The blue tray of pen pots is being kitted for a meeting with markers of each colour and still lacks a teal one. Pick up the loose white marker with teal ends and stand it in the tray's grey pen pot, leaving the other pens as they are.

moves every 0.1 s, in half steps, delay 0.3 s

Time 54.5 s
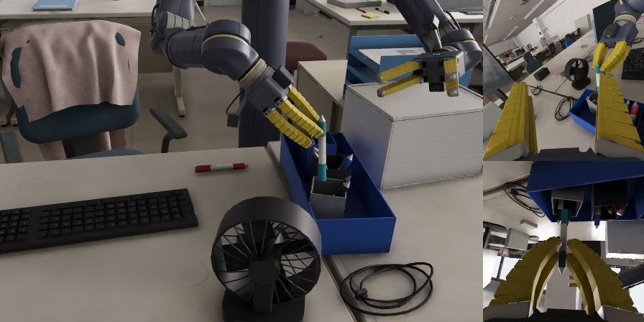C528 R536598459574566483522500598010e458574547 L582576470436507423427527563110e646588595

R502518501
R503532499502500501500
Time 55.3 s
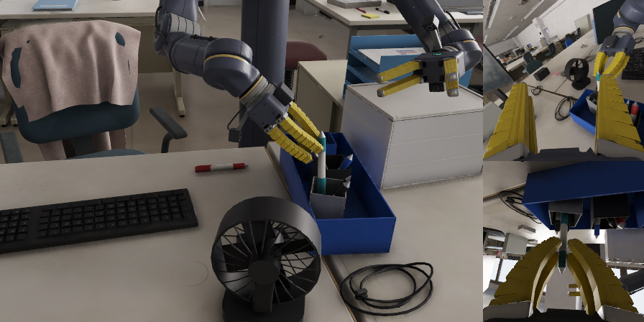C528 R537607460573566485521499598010e461576548 L582576470436507423427527563110e646588595

R504534500
R503524499
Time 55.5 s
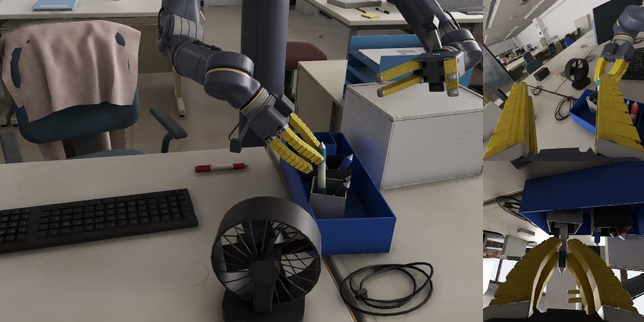C528 R538615459573566485521499598010e464577549 L582576470436507423427527563110e646588595

R501514498
R498508499
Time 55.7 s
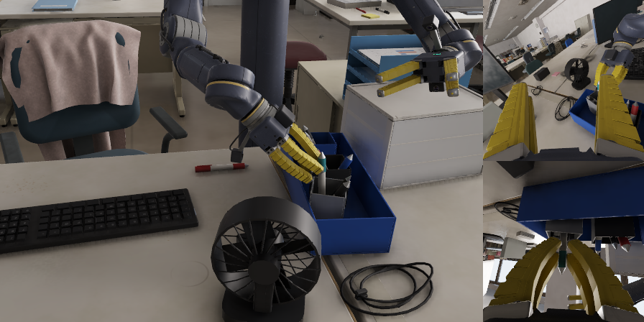C528 R538618459574566485521499598010e464577549 L582576470436507423427527563110e646588595

hold
hold
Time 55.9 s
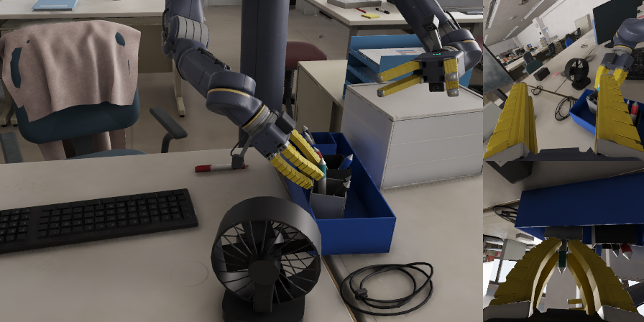C528 R539621459573566485521499598010e465577549 L582576470436507423427527563110e647588595

hold
R500500500500500500516
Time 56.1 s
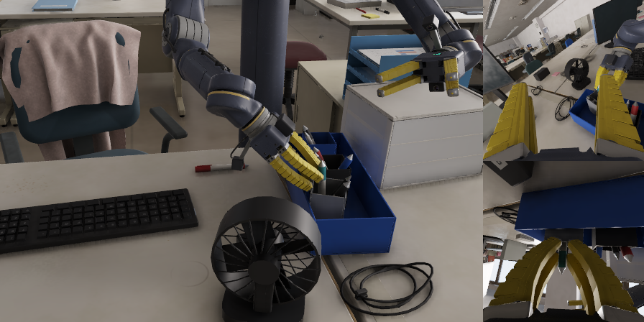C528 R539622459573566485521499598010e466577549 L582576470436507423427527563110e647588595

R500498500
R497488501
R495476502
R488454502
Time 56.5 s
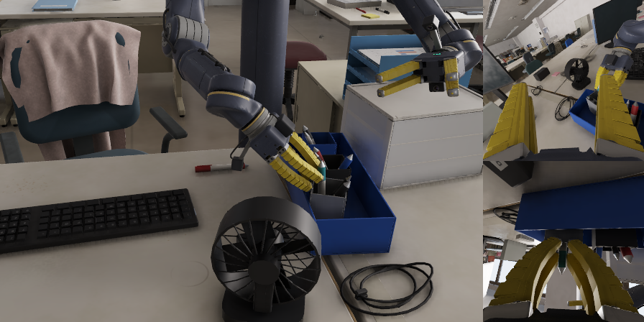C528 R539622459573566485521499598010e466577549 L582576470436507423427527563110e646588595

R481434503500500500540
R474426505500500500540
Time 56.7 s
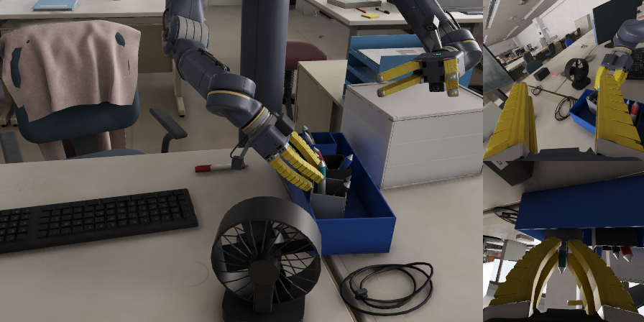C528 R538621459573566485521499598016e465577549 L582576470436507423427527563110e646588595

R469428507501498498540
R469428507501498498540
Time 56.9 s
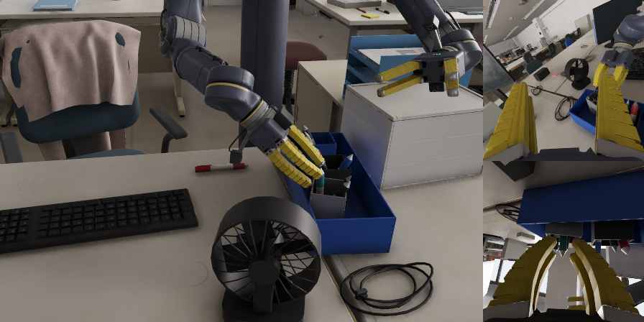C528 R537617459573566484522499598027e463577549 L582576470436507423427527563110e646588595

R467430506501500498540
R474448505500500500540
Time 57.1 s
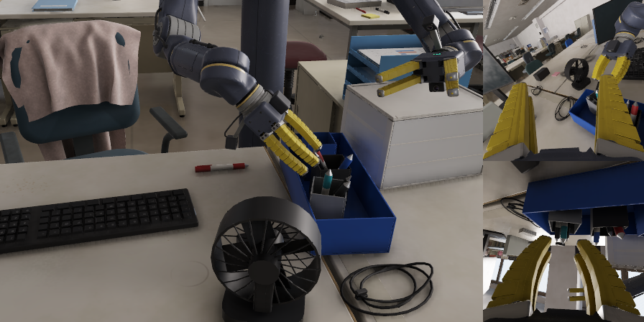C528 R534607460573567484522500598057e457577549 L582576470436507423427527563110e646588595

R483468504502498501537
R493486501
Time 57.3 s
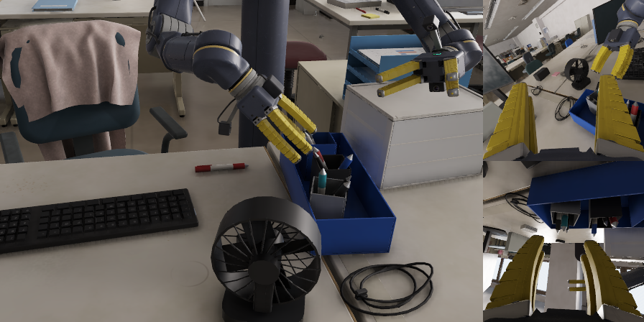C528 R530599461573566484522500598069e453576548 L582576470436507423427527563110e646588595

hold
R500500500
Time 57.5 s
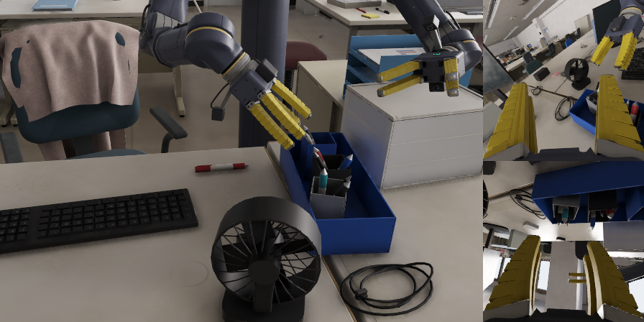C528 R528594461573566484522500598092e450575547 L582576470436507423427527563110e646588595

hold
hold
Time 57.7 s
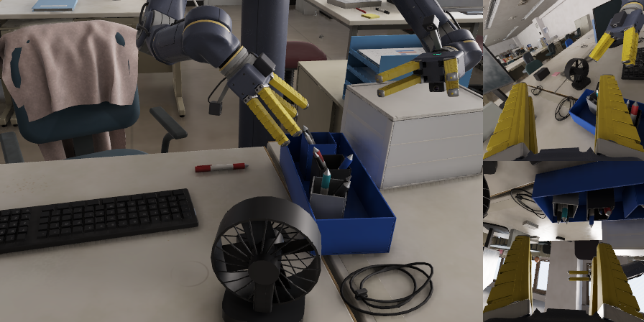C528 R527593461573567485521499598110e450574547 L582576470436507423427527563110e646588595

hold
hold
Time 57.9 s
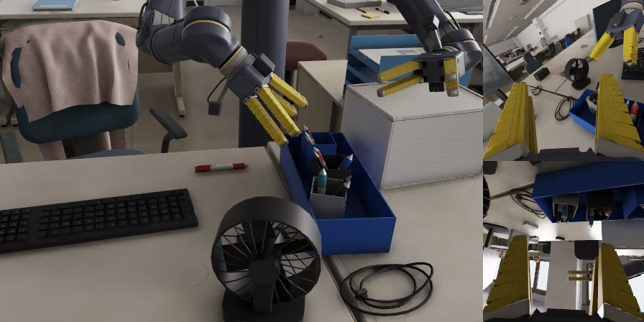C528 R527593461573567485521499598110e450574547 L582576470436507423427527563110e646588595

hold
hold
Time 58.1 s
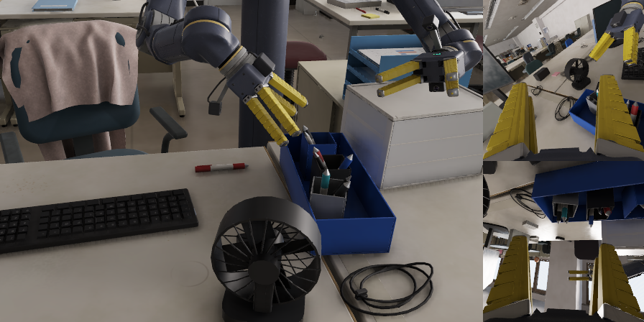C528 R527593461573567485521499598110e450574547 L582576470436507423427527563110e646588595

hold
hold
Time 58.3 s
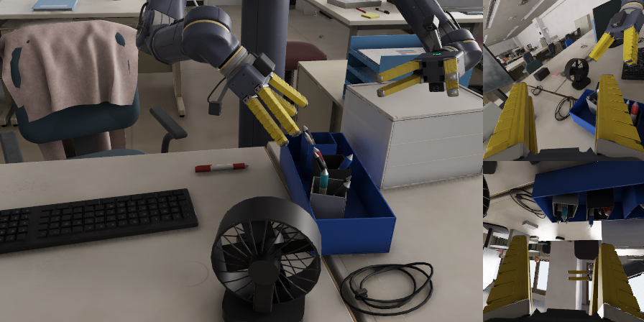C528 R527593461573567485521499598110e450574547 L582576470436507423427527563110e646588595

hold
hold
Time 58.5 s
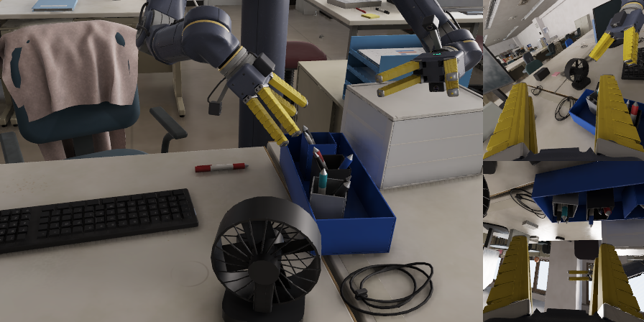C528 R527593461573567485521499598110e450574547 L582576470436507423427527563110e646588595

hold
hold
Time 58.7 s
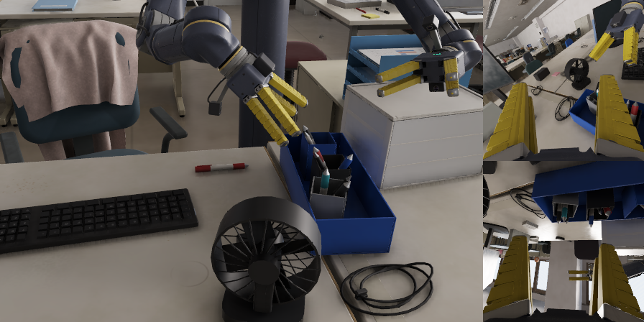C528 R527593461573567485521499598110e450574547 L582576470436507423427527563110e646588595

hold
hold
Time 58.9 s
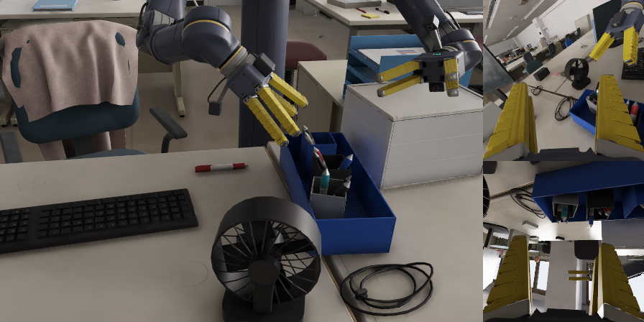C528 R527593461573567485521499598110e450574547 L582576470436507423427527563110e646588595

hold
hold
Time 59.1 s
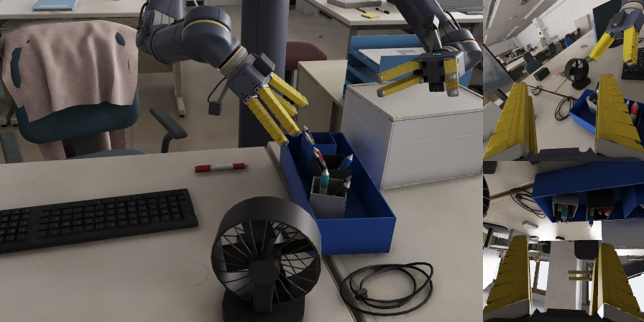C528 R527593461573567485521499598110e450574547 L582576470436507423427527563110e646588595

hold
hold
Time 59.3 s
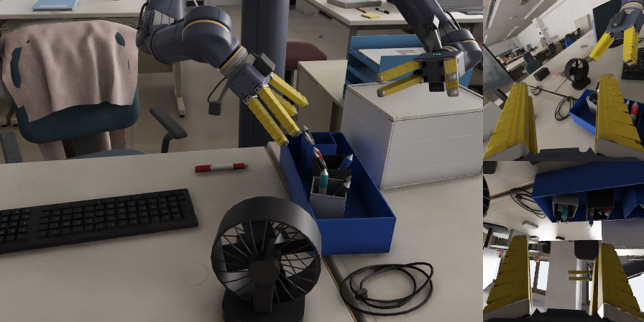C528 R527593461573567485521499598110e450574547 L582576470436507423427527563110e646588595

hold
hold
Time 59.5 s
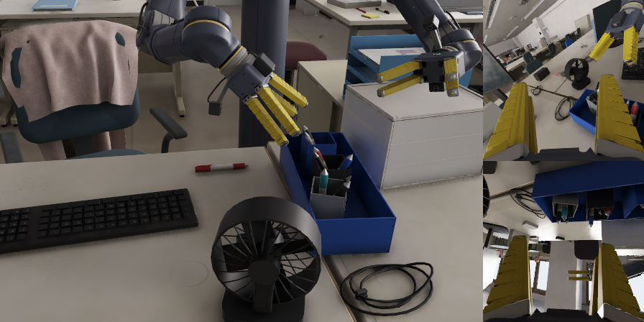C528 R527593461573567485521499598110e450574547 L582576470436507423427527563110e646588595

hold
hold
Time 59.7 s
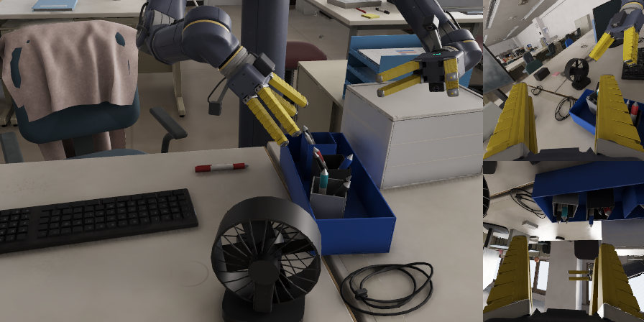C528 R527593461573567485521499598110e450574547 L582576470436507423427527563110e646588595

hold
hold
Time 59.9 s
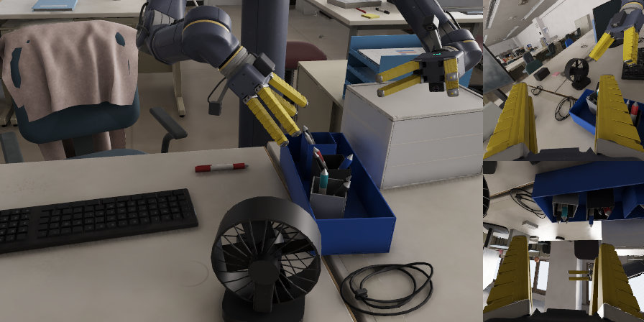C528 R527593461573567485521499598110e450574547 L582576470436507423427527563110e646588595

done
